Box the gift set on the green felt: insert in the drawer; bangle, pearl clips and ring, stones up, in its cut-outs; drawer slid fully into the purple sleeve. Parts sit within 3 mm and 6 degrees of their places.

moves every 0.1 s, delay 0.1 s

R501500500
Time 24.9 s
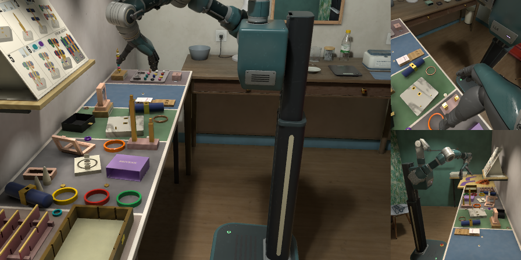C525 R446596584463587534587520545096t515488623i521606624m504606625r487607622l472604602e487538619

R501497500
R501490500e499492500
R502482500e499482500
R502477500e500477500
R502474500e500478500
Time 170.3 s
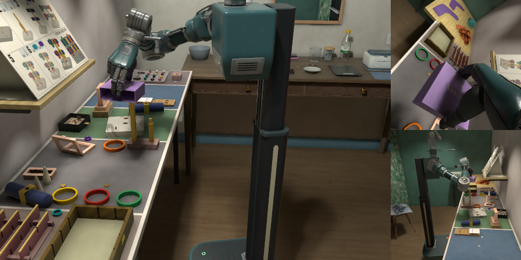C525 R439609554476597507480502402090t515490624i524599625m506592625r490541560l478540554e454597648

B498476499
B497467499
B497461499
B497456499
Rt500505501i500496501m500496500 B497453498
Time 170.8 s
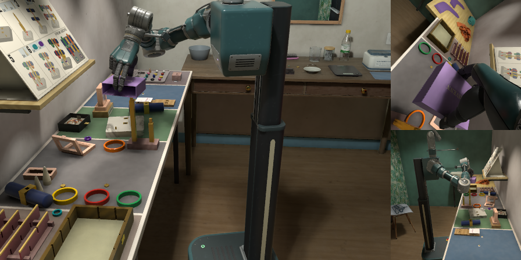C525 R438609568476597507479502402090t515490624i524599625m506592625r490541560l478540554e454597662

B497450499
B497449499
B496449499
B496451498
B497454499
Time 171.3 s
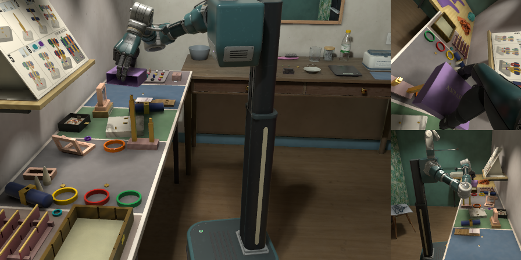C525 R435609596477597507479502402090t515490623i524598625m506591625r490541560l478540554e452597690

B497458499
B497463499
B498470499
B499477499
B499485500
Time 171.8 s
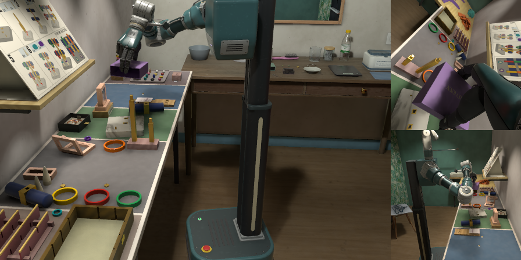C525 R434609619476597507478501402090t515490623i524598625m506591625r490541560l478540554e451597711

B499493500
hold
hold
hold
hold
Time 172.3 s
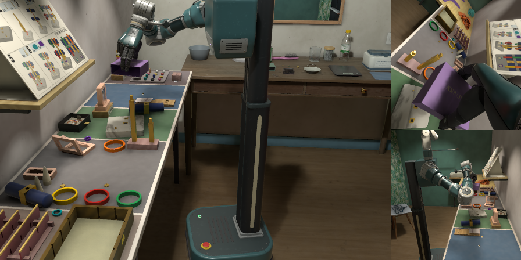C525 R434609622476597507478502402090t515490623i524598625m506591625r490541560l478540554e450597715

hold
hold
hold
hold
R500511504501496499500
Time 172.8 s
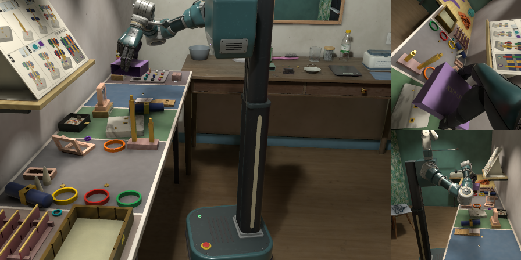C525 R434609622476597507478502402090t515490623i524598625m506591625r490541560l478540554e451597716

R499523510502492497500
R501534517501489497500
R506540520499488498500
R511544522498488499500
R514545521498489500500
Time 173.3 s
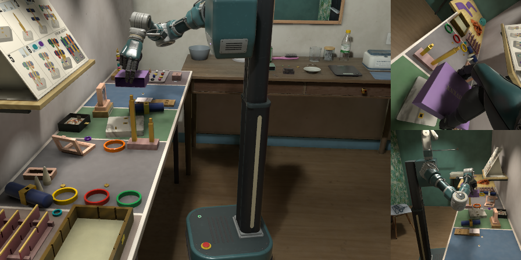C525 R435625630480598503496502400090t515490623i524598625m506591625r490541560l478540554e460601726

R517545519498491500500
R520544518499492499500
R525542518500493499500
R528540517500494499500
R530537515499495499500
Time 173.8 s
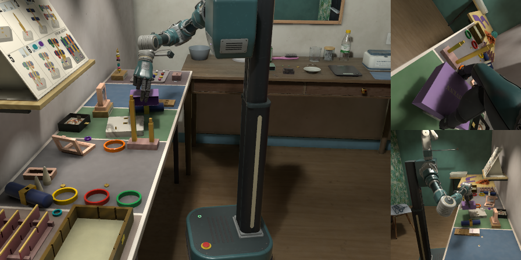C525 R444647640481598498511500401090t515490623i524598625m506591625r490541560l478540554e478602740

R530534513500497499500
R526530510501499500500
R520526507501500502500
R515522505502500502500
R511516503502501502500
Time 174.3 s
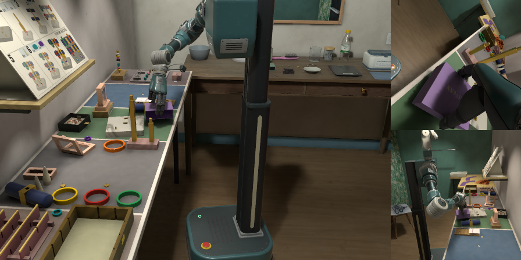C525 R459666648480598498516501401090t515490623i524598625m506591625r490541560l478540554e490601747

R506508501
hold
R501500499
hold
R501501499
R501505500500499499500
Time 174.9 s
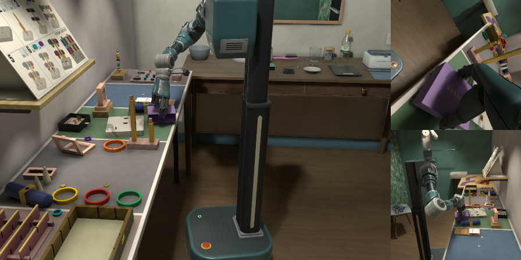C525 R461669649479598499515502401090t515490623i524598625m506591625r490541560l478540554e492602747

R502510501499499498500
R501508501
hold
hold
hold
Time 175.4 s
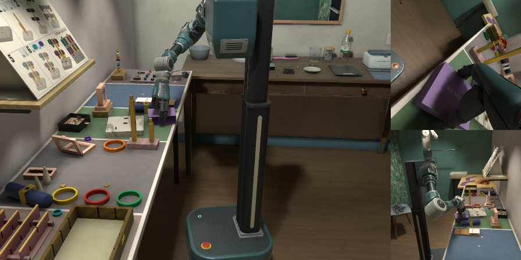C525 R461673649481598498516501401090t515490623i524598625m506591625r490541560l478540554e492603747

R501499499t500503501i500499500m500499500
Rt499500500i500500501m500499500
R501499499t500499500i500501500m500501500
R501498499t500499500i500501500m500502500
R501494499t500499500i500502500m500503500
R502489499t500499500i500503500m500503500
R502484499t500499500i500505499m500511500r500500502l500500502
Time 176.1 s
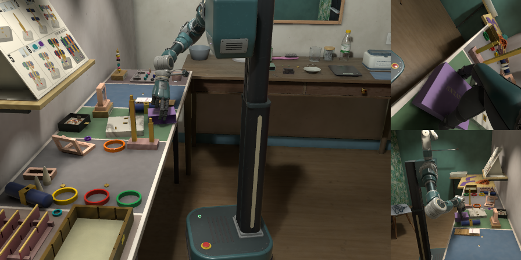C525 R461671649481598498516501401096t515486622i524602625m506594625r490541560l478540554e492602747

R501483499t501500500i500505499m500512500r500498503
R501490499t500501500i500503499r500499505
R501497499t500502501i499500500r500499503l500500502
Ri500499501
Ri500501500r500500501l500500502
Rl501499502
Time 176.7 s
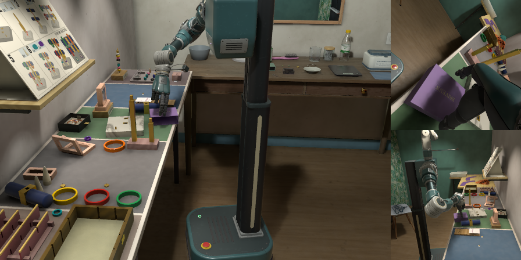C525 R461666649481598498516501401096t515487623i523605625m506606625r490540565l478540557e492600748

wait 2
Rt500499500i500503499r500500501
Rt500493497i499510495m500505497r499500503l500500502
Rt498485492i498518489m499512493r498512531l501498516
Rt500481488i498520486m498520487r494548548l496522542
Rt501484487i498512489m498515489r497583535l492565537
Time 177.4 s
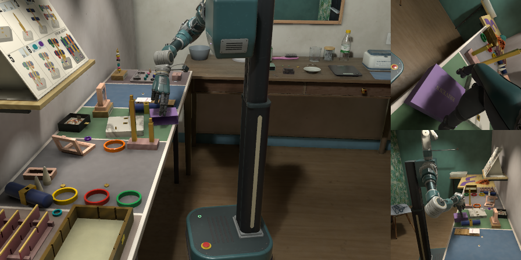C525 R461666649481598498516501401096t514480620i522614621m506611622r489540574l479538564e492600748

Rt503490491i499509491m499510492r499572510l490584506
Rt501495495m499506494r502540493l494563483
Rt499498498r502516493l498527480
Rt499500500i500501500m499500500r500507497l501505496
R493499497t499506505i500494506m500492507r500499503l502496504
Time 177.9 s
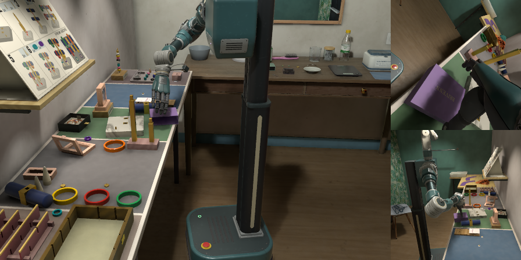C525 R461666649481598498516501401096t516463607i521629607m504630609r488624608l469623586e492600748

R481497493499501501500t500512509i500489509m500489509r500496504l502493508
R467496490498502503500t500507505i500497502m500499500r500495504l501497504
R457497488498503503500t500513507i500493503m500497500r500495504l501497503
R451497487498504503500t500499499i500497502m500497502
R448497487497505503500t500498499m500497503
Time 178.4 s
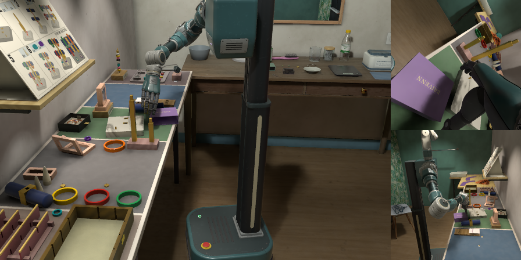C525 R448665646478597496513499401096t515474615i521622613m504623613r488622612l471618592e486604744

R447498488498505502500t500496498m500498503
R447498488498505501500
R447499488499505499500t500502502
R447500489499505497500t500508504i500494503m500496501
R446500489500505495500t501518508i500489505m500493502
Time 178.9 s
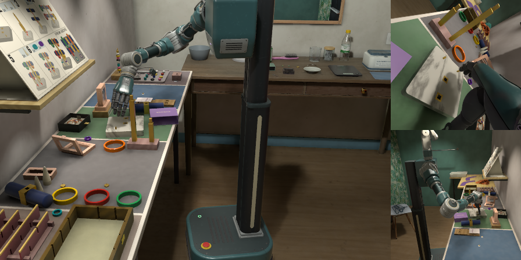C525 R419664639477597495504496400096t515474615i521619616m504619618r488620614l472614595e473610731

R445501490501506494500t500499500i500501500m500501500
R446502491501506492500t500494497
R448503493501507491500m500504499
R453503495502507491500
R460503497502506492500
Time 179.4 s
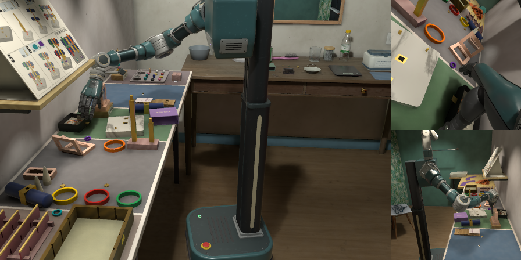C525 R389666634490599498492497400096t515476616i521618617m504619618r488620614l472614595e456611710

R469503498502505494500
R476502499501504496500
R486501500501503497500
R495500500
hold
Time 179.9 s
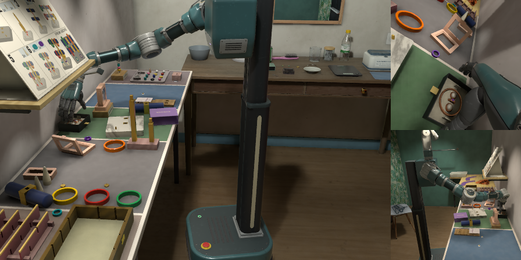C525 R374667633502600500484501401096t515475616i521618617m504619618r488620614l472615595e446605692

hold
hold
hold
R502507499
R502515500500501501500
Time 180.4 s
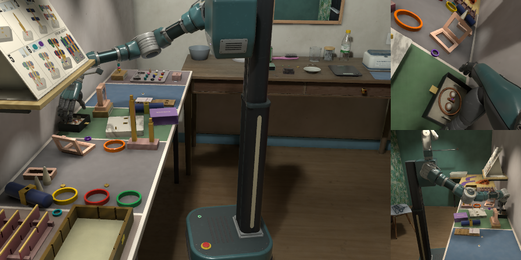C525 R373668633502600501484501401096t515475616i521618617m504619618r488620614l472615595e446605692

R503518500
R503516499
R502509499
hold
hold
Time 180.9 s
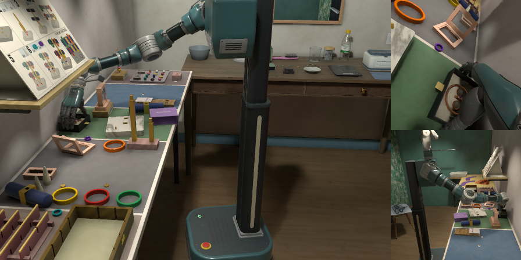C525 R374675633501600501483501401096t515475616i521618617m504619618r488620614l472615595e447608690

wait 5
Rt500504503i500494504m500495504r500494504l500495504
Rt500505503
Ri500493504m500494504r500494504l499495504
Rt500503502i500493504m500493504r500494503l499494504
Ri500498501m500493503r500494503l500493504
R502499500t500497498m500493502r500494503
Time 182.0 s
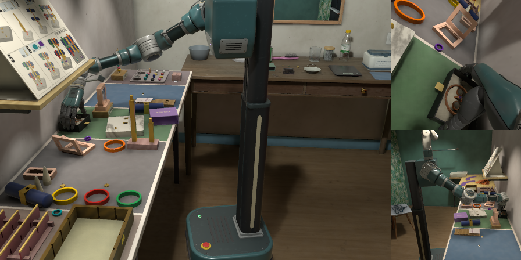C525 R374675633501600501483501401096t515480619i521612621m504612623r488612619l472607601e447608690

Rm500494501r500495502l500496502
Rt500505502i500495502m500499500r500495501l499502499
Rt500513505i500494503l499504498
Rt500517506i500492503r500499500
Rt498514504m500497501r500497501
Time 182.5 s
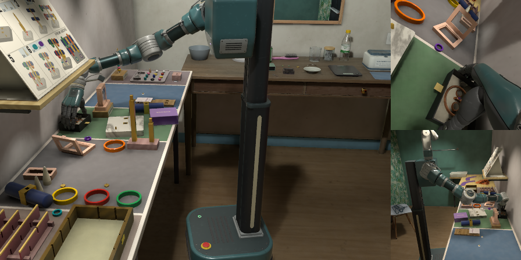C525 R374675633501600500483501401096t516480619i521610622m504607625r488606621l473600605e447608690

Rt497510503i500489504m500495501r500495502l500501500
Rt497508502i500490503r500497501
hold
hold
R501499499
R501497499
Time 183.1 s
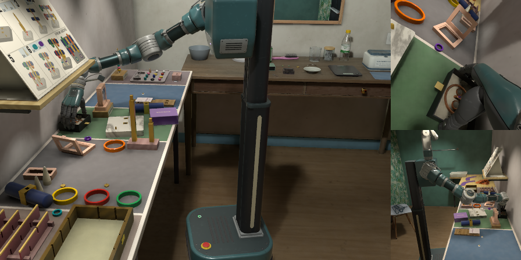C525 R374675633501600501483501401096t516484621i521610622m504608625r488608621l472602603e447608690

R501494499
R502491499t497508502m501495501r501495501
R505486499e499495509
R509482499
R520477498t497507502r500496501
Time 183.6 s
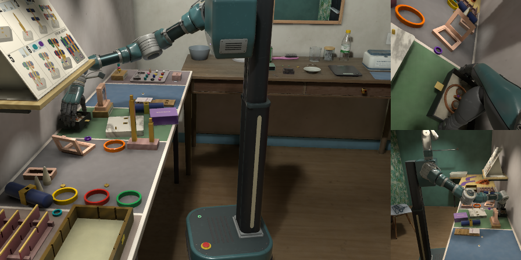C525 R375670633501600501483501401096t515484621i521610622m504608625r488608621l472602603e447607693

R532476496
R536480496
R533485497
R527491497
R520495497
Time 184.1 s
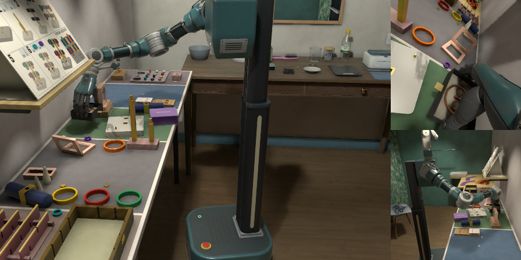C525 R390660632501600501483501402096t514482621i521609622m504608625r488608621l472602603e453608708

R512498498
Rt499508501
R501499499
hold
hold
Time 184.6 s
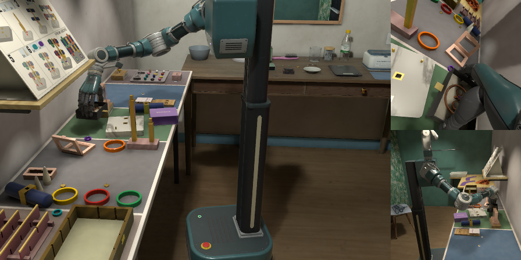C525 R394660632501600501483501402096t515484621i521610622m504608625r488608621l472602603e455608711

hold
B498503498
Rt498506502m500495501r500495502 B494510491
B488521482
B481532473
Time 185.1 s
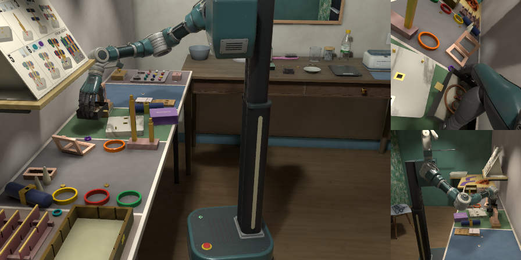C525 R395660632501600501481501402096t515484620i521609622m504608625r488607621l472602603e457608710

Ri500492503r500494502 B476541465
B472548459
B470553455
B468555453
B468556453
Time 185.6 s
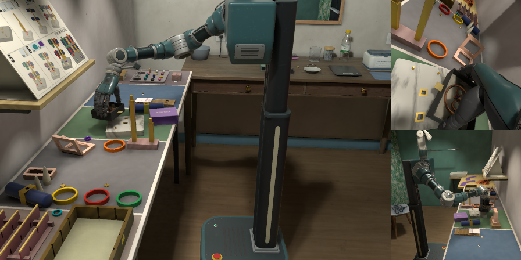C525 R413660629501600501467501406096t515483621i521610622m504608625r488607622l472602603e483608699

B470554454
B473549458
B476542463
B480534471
B485524478
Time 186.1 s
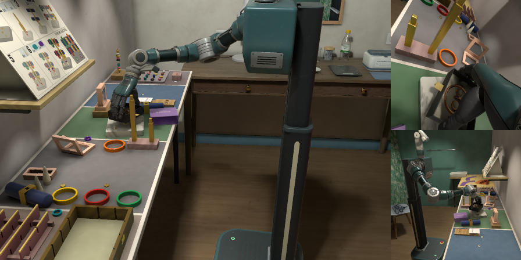C525 R431660624501600500452501412096t516483621i521610622m504608625r488607622l472602603e512608681

B492514488
hold
hold
hold
hold
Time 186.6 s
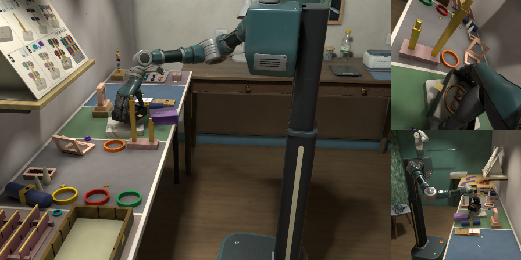C525 R434660623501600500450501414096t516483621i521610622m504608625r488607622l472602603e519608676

hold
hold
hold
hold
R507498498500504500500
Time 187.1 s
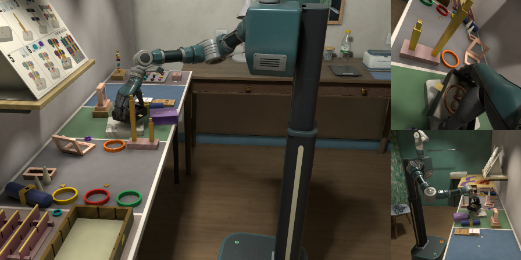C525 R435660623501600500450501414096t516483621i521610622m504608625r488607622l472602603e519608676

R514497496500509500500
R520497495500513499500
R523497494500515499500
R525496493500516499500
R527496493500517499500
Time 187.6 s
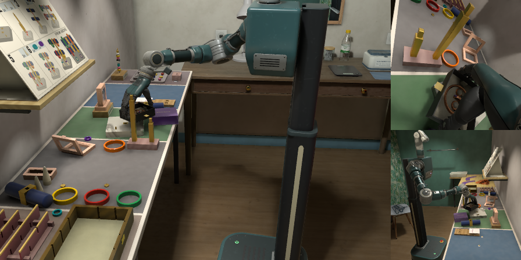C525 R443659621502600500433502426096t516483621i521610622m504608625r488607622l472602603e526609681

R527497493499517499500
R526499492499517499500
R525502493498518498500
R524505494497518498500
R522509496496517499500
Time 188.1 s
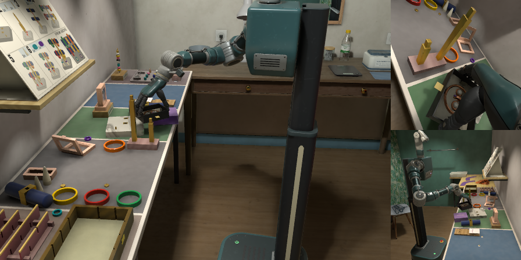C525 R457659618504600497413502452096t516483621i521610622m504608625r488607622l472602603e538612685

R519513499496516499500
R516516501495515499500
R514516501494514499500i500490503r501494501
R511514502494512499500
R509512502495510499500
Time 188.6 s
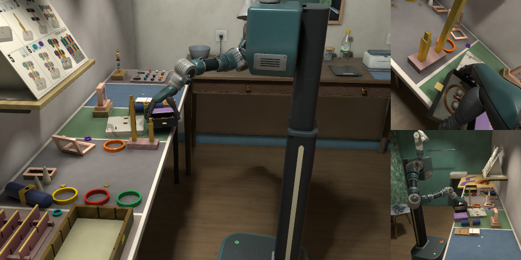C525 R466666618504599486402501478096t516483621i521609622m504608625r488607622l472602603e550618684

R507509502496507499500
R505506501497505499500
R502503501e503498503
R501501500500501500500
hold
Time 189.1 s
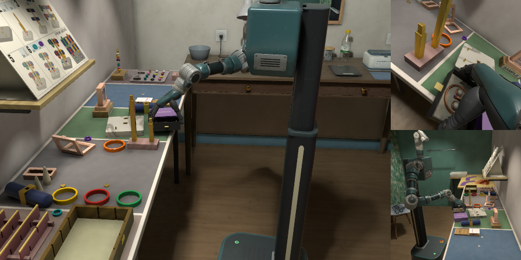C525 R469670619503598481401501489096t516483621i521609622m504608625r488607621l472602603e556620684

R501499498
hold
hold
R499502503
R498504507501501500500
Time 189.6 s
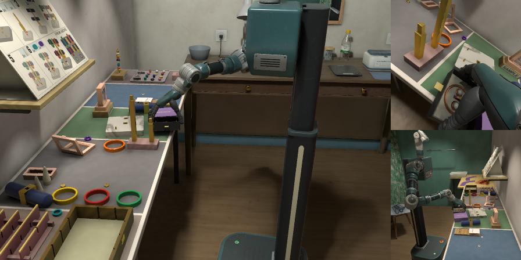C525 R469670619503598481401501489096t516483621i521609622m504608625r488607621l472602603e556619684

R498503508
R499501506
R498499503
R496497500
R497496499
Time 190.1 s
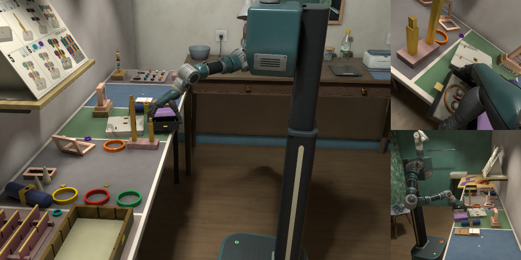C525 R467671622503598481401501490096t516483621i521609622m504608625r488607621l472602603e556618685

R500495499501500500500
R501498499505499500500
R502503499510497501500
R502505500511497501500
R501505500510498501500
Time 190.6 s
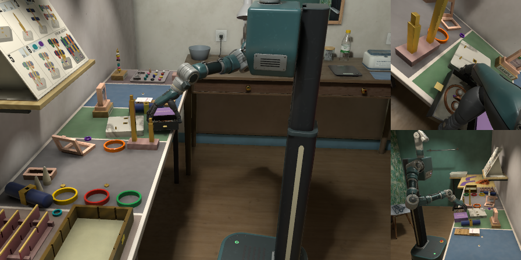C525 R467671623503600491401502487096t516483621i521609622m504608625r488607621l472602603e554619684

R501505501508499501500
R501506501505500501500
R501505501503501500500
R500502501502501500500
R500500500
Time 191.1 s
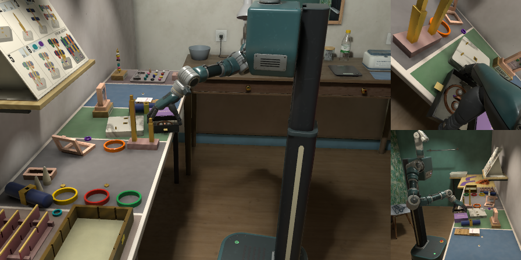C525 R467674624502600501401502487096t516483621i521609622m504608625r488607621l472602603e553621682

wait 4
R500500499
hold
hold
hold
R500501500
R500501501500499500500
hold
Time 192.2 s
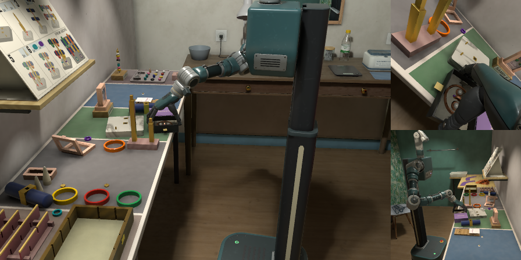C525 R466674625501600501401502487096t516483621i521609622m504608625r488607621l472602603e553621682

R501501502500499500500
R501501503
hold
hold
hold
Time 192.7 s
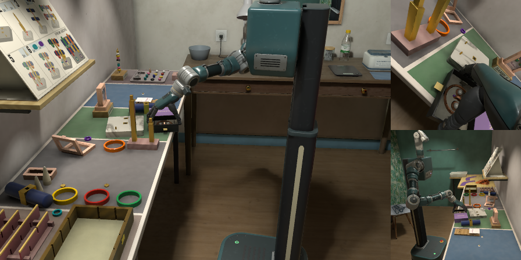C525 R466674626501600501401501485096t516483621i521610622m504608625r488607621l472602603e553620683

Rt498504501i500495502m500498500r500497501
R501500499t500499500i500500501m500500501r500500501
Rt500499499i500501499m500501499r500501500l500501499
Rt500499499i500500499m500502499r500501499l500502499
R501494499t500499499i500501498m500502498r500502498l500503498
R501486499t500498498i500503498m500503498r500503498l500503498
R501481499t499495497i500506496m500507495r500509495l500507495
R501482499t499497498i500504498r500507495l499510493
